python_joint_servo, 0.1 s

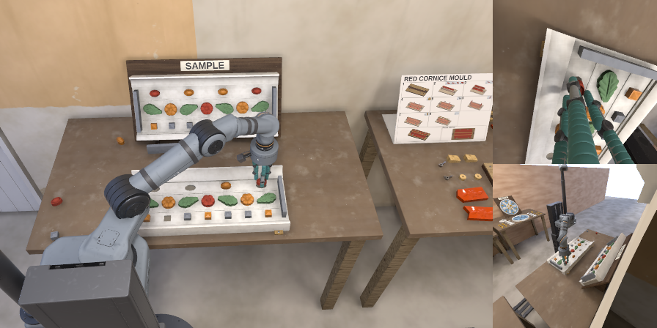R joints 21 38 67 49 -22 77 -49, 462 -489 67, 0 1 -100, -53 -85 0, 31. Torso joints 821. Base. Camera -503 -326 1314, 64 -7 -76, -9 -100 2
arm.servo_j([0.368, 0.670, 1.161, 0.851, -0.376, 1.338, -0.854])
arm.gripper.move(0.031)
torso.move(0.821)
base.move(0.000, 0.000, 0.000)

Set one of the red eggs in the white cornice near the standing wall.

arm.servo_j([0.353, 0.689, 1.167, 0.864, -0.365, 1.308, -0.854])
arm.gripper.move(0.022)
